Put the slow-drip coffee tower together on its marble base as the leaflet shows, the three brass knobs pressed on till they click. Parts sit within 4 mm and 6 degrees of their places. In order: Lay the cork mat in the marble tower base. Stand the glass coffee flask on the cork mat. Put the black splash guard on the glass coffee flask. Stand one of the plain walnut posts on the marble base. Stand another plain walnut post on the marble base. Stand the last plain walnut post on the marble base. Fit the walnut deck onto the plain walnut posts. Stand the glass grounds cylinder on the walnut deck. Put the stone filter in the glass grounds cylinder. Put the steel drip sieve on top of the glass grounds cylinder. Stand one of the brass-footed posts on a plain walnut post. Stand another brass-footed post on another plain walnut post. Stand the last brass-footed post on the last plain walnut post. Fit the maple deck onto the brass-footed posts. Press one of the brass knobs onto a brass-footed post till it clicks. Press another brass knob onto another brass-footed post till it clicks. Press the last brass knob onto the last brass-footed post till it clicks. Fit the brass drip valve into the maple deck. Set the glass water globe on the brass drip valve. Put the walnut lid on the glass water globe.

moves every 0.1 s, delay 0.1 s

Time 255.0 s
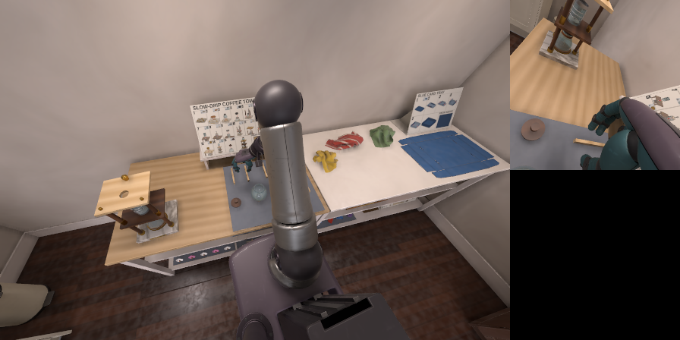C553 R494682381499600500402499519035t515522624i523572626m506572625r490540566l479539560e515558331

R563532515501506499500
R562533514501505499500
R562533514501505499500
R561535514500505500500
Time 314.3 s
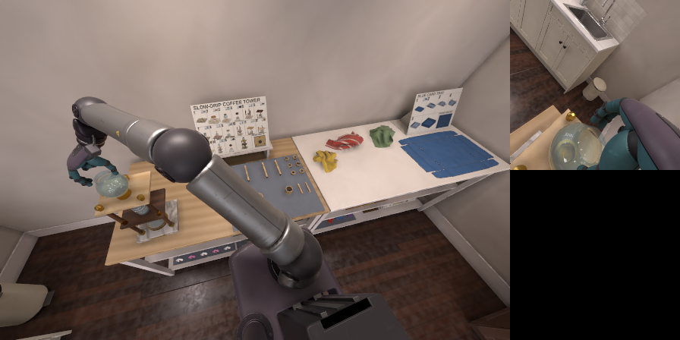C553 R370623336499600501411500455063t515508624i524586626m506586625r490541566l479539559e468563302

R523467505500502501500t500513500i500488500m500488500
R536479508500503500500t500512500i500489500m500488500
R550498512500504500500t500503500i500499500m500499500
R558513515500505500500t501511498i499495499m500495498r500500498l500501498
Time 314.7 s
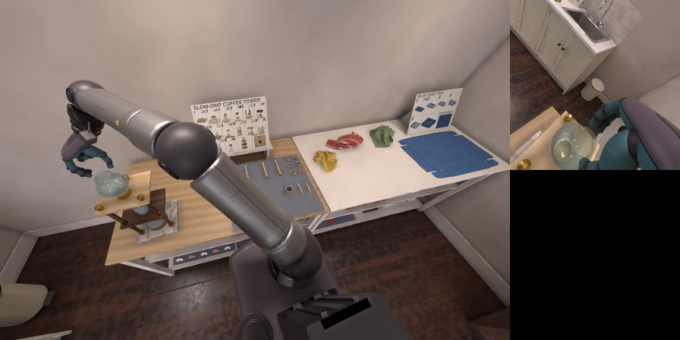C553 R378613337499600501410499457040t515520624i524575626m506574625r490541566l479539559e475555299

R562527516500505500500t500502500i500496500m500497500r500499500l501500500e537474497
R561534515500505500500t500502500i500497500m500498500e534479499
R560540514500505499500t501510498i500493499m500494499r500500499l500500499
R558542514500505499500t500503500i500497500m500498500r500501500l499500500
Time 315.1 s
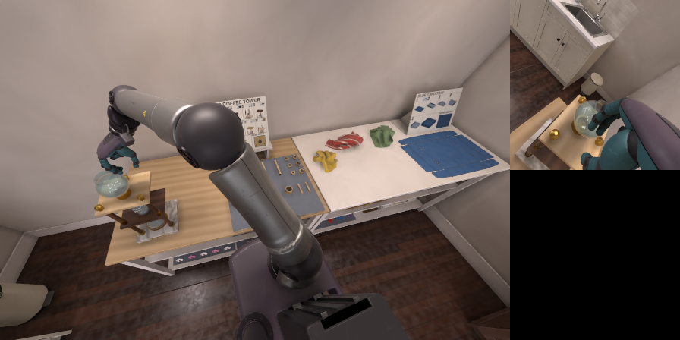C553 R400624343498600501407499463030t515526623i523570625m506571625r490540565l479539559e487547298

R557544514500505499500t500496501i500501500m500500501r500500501l500500501
R555546514500504500500
R554547513500504500500
R553549513500504500500
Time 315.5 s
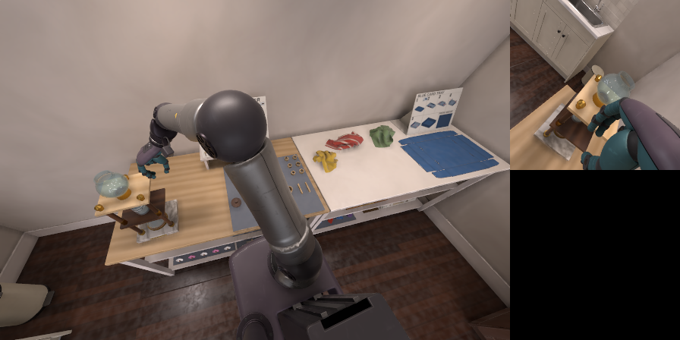C553 R416637346499600501406499467033t515523624i523571625m506571626r490540566l479539560e493545299

R552550513499504499500
R551551513499504499500
R550551513500504499500
R549552512500504500500e507511529
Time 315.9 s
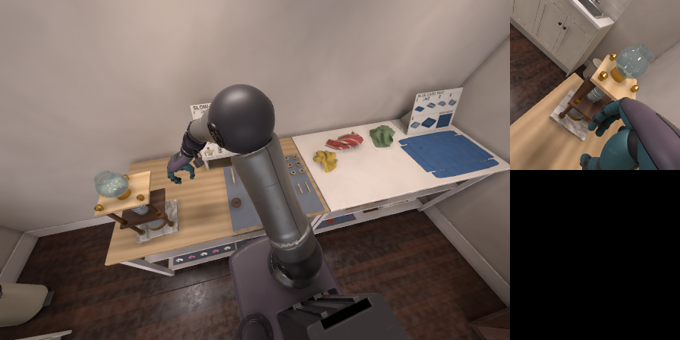C553 R433654350500600500404500471034t515522624i523571625m506571626r490540566l479539560e495546306

R549553511500504500500
R548554512500504500500
R546555511500504500500
R545556511500504500500
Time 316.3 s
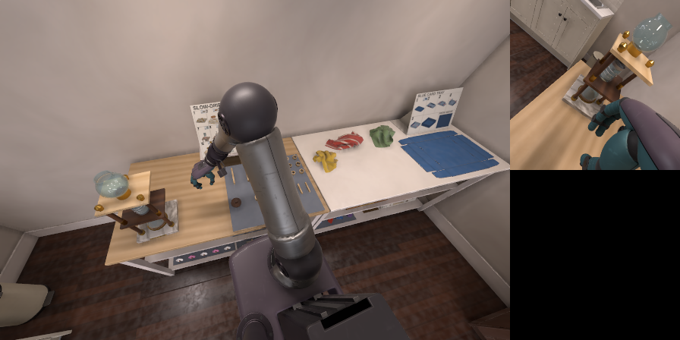C553 R449673354500600500403500476034t515522624i523571625m506571626r490540566l479539560e497552317

R543557511500504500500
R542558510500503500500
R539560510500503500500
R536561509500503500500e514543544
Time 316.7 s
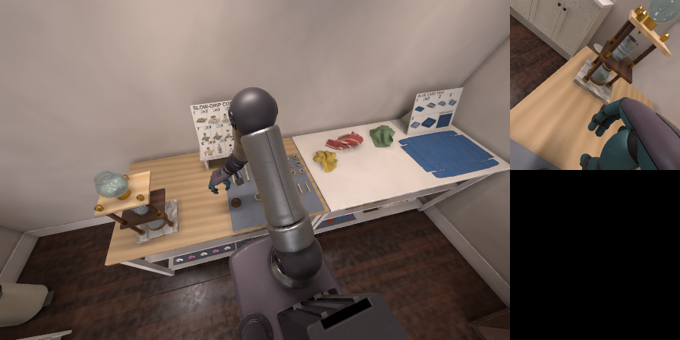C553 R464695358499600500402499481034t515522624i523571625m506571626r490540566l479539560e500563331

R531559507e514545541
R524554505501502500500e512543535
R515543503e508535525
R508531501e504526517
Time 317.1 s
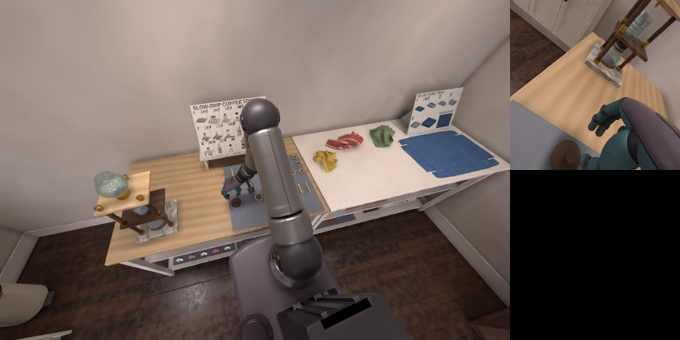C553 R473712359500600500401500483034t515522624i523571625m506571626r490540566l479539560e504578343

R503517500e502515509
Re500507504
R500501499500500500500
hold
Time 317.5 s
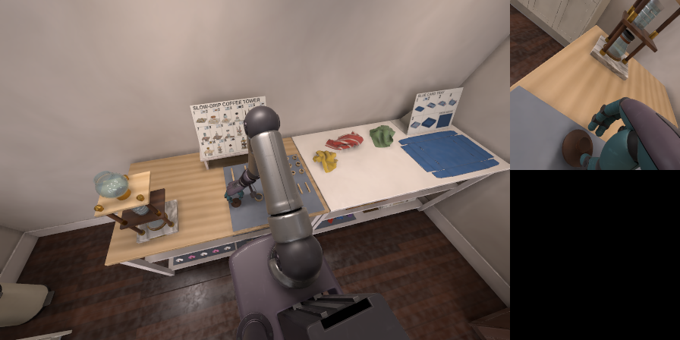C553 R474718360500600500401500483034t515522624i523571625m506571626r490540566l479539560e505581346

R501499499
hold
R501502499t500503499m500498499
R501508499t500508499i500497500m500496499r500500498l500500498
R501513499t500502500i500499500m500499500r499500500l500500499
R501516499t500504500i500498500m500498500r500500499l500500499
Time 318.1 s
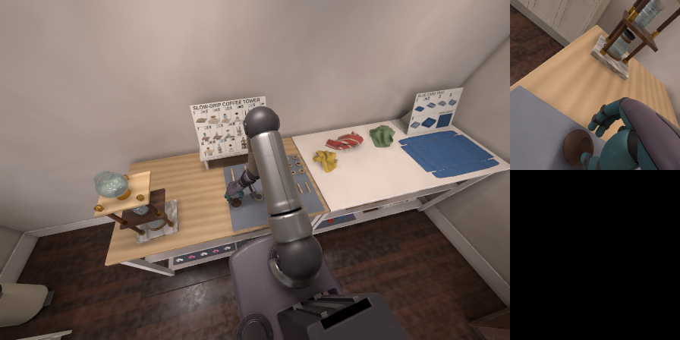C553 R474720360500600500401500483027t515527624i523569625m506568625r490540565l479539559e505583347

R501513499t500499500m501500500r500500501l500500501
Rt500504499i500497499m500497499r500501499l501500500
Rt500498500i500499500m500501500r500500501l500500501
Rt500497501
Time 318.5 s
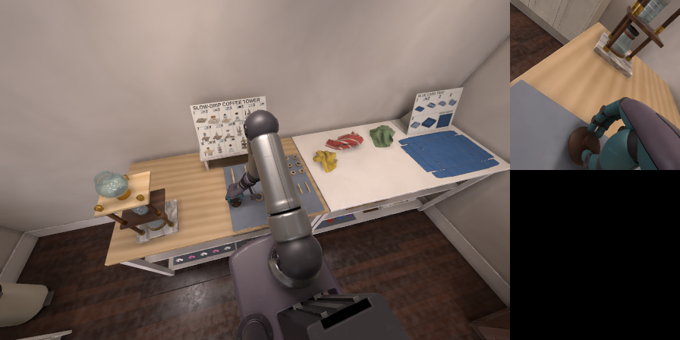C553 R474723359500600500401500483023t515529623i523567625m506567624r490540565l479539559e505586348

Rt500502501i500497501m500497501
hold
Rt500505500i500495500m500495500
Rt500505500i500494500m500495500
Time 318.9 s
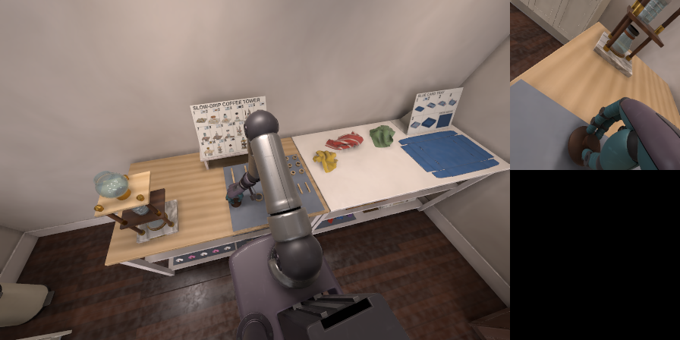C553 R474723359500600500401500483018t515530625i523564626m506563625r490540566l478539560e505586348

Rt500505500i500494500m500495500
Rt500501500i500499500m500499500
R501500499t500506498i500497498m500498498r500500499l501500499
Rt501510497i499496498m500497498r500500497l501500497
hold
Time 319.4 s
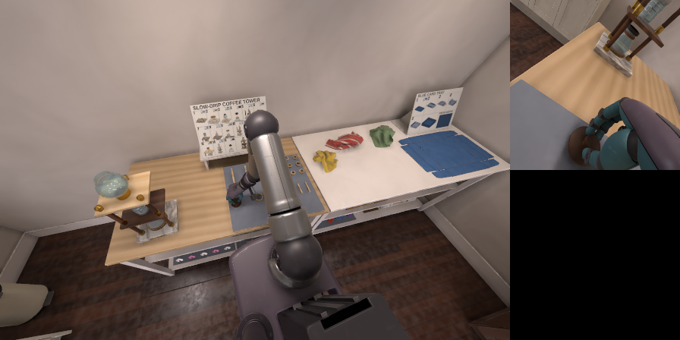C553 R474724359500600500401500483015t515532624i524562625m506562625r490540564l479539558e505586348

Ri499495499m500495499r500500497l501500497
Rr500500497l501501497
Rr500500497
hold
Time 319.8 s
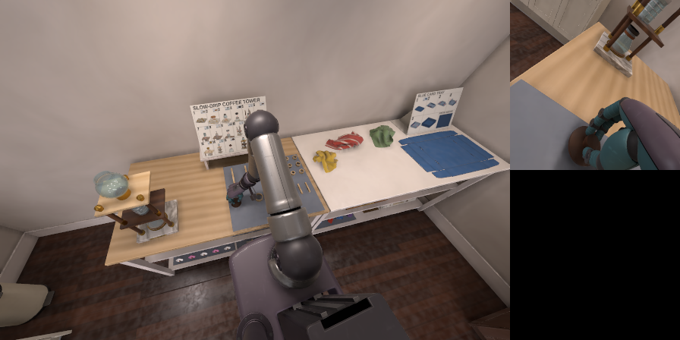C553 R474724359500600500401500483015t515532624i524562626m506562626r490540561l479540554e505586348

Rm500496498r500500497l500500498
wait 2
Rr500501498l500501499
R500500500
hold
Rr499501499l500501499
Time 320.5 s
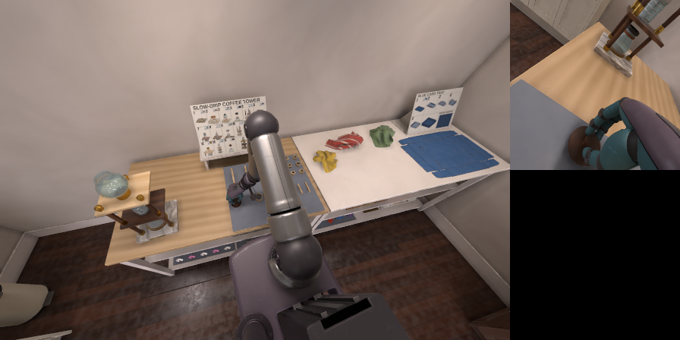C553 R474724360500600500401500483015t516532625i524562626m506562625r490541556l478542551e505586348

R500500499
hold
Rr500502499
R500499499
R500493499
R500486499
R500472499
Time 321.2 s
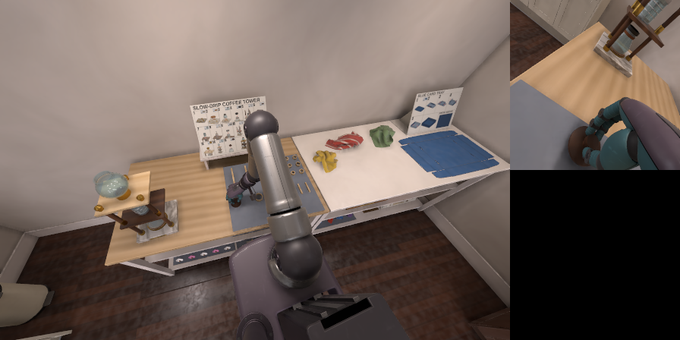C553 R473723359500600500401500483015t516532625i524562626m506562625r490543556l478542551e505585347

R499459499
R495447498
R492439497e497451466
R487435495500499500500e497450460
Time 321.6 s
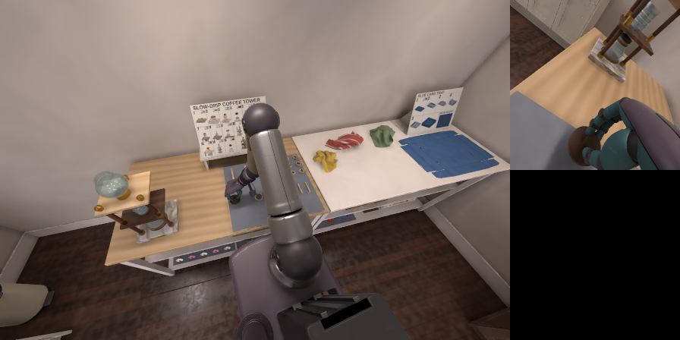C553 R472706359500600501401500483015t516532625i524562626m506562625r490543556l478542551e504572339

R484433494e496452457
R480434493500498500500e495456455
R477435492499498500500e496461455
R473438491499497499500
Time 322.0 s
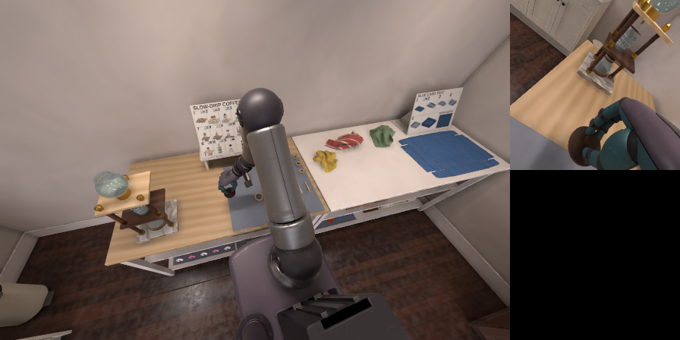C553 R465684358500600501402500481015t516532625i524562626m506562625r490543556l478542551e502556325

R470439491499497499500
R466441490500497500500
R464442489500497500500
R462444488500496500500
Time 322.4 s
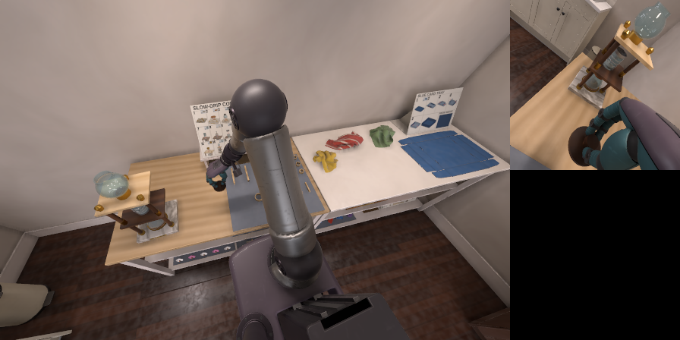C553 R456667355500600500402500478015t516532625i524562626m506562625r490543556l478542551e501547310

R460446488500496500500
R457448487500496500500
R455450487500496500500
R453452486500496500500
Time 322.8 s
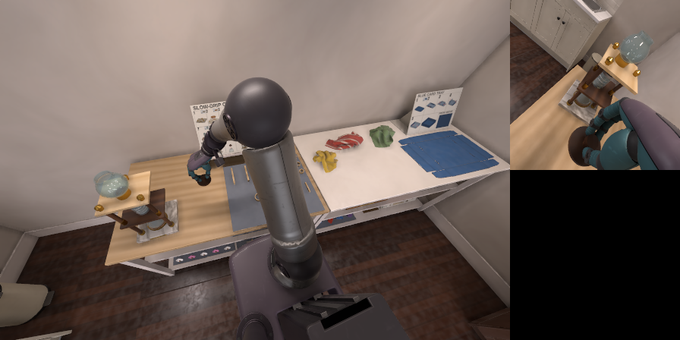C553 R442649352501600500403501474015t516532625i524562626m506562625r490543556l478542551e500542301

R452454486500496500500
R450456485500496500500
R448458485500496500500
R447460484500495500500
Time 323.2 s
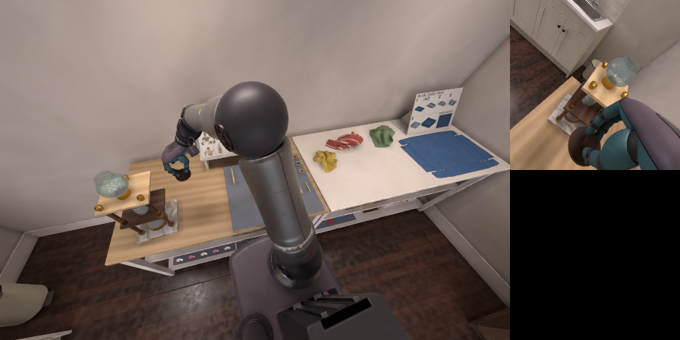C553 R422632348501600500405501469015t516532625i524562626m506562625r490543556l478542551e496542297

R446462484500495501500
R445464484500495501500
R443466484500495501500e474515506
R442468483500495500500e470519508
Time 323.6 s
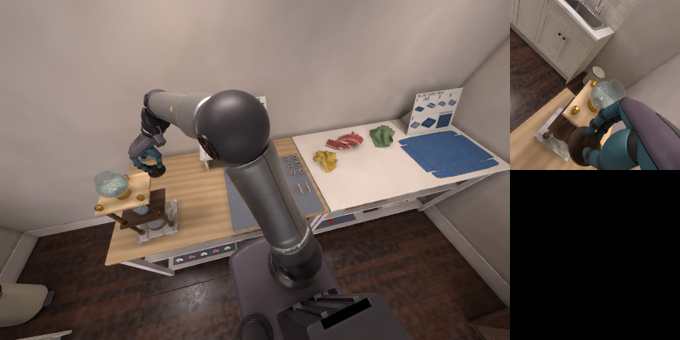C553 R403620344501600500407501463015t516532625i524562626m506562625r490543556l478542551e489546297

R441471483500495500500
R440476483500495500500
R441481482500495500500
R447490484500495501500
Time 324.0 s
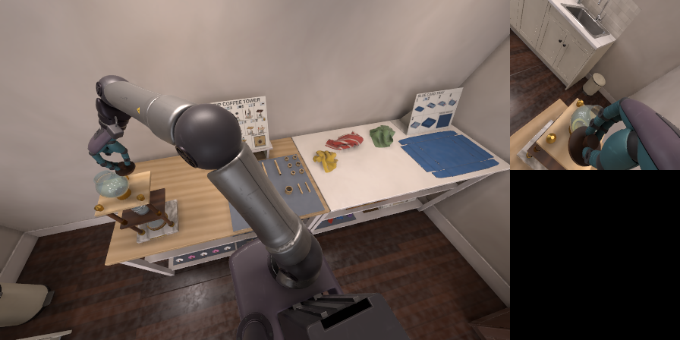C553 R385612339501600500409501458015t516532625i524562626m506562625r490543556l478542551e476555301

R456498486500496501500
R471506491
R485510494
R495508498
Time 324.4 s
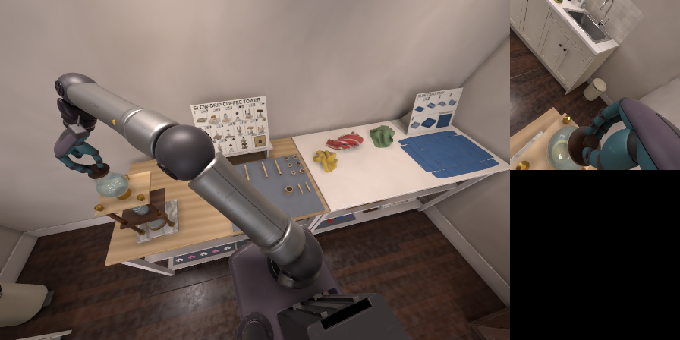C553 R370612336501600500411501455015t516532625i524562626m506562625r490543556l478542551e467564303

hold
hold
R502500499
hold
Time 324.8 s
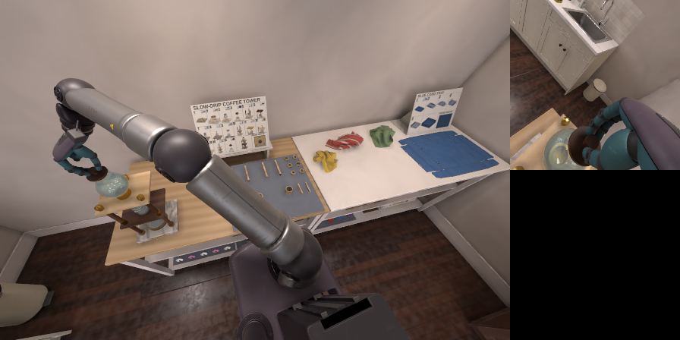C553 R370614336501600500411501455015t516532625i524562626m506562625r490543556l478542551e467564303

R502499499
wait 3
R503498499
hold
hold
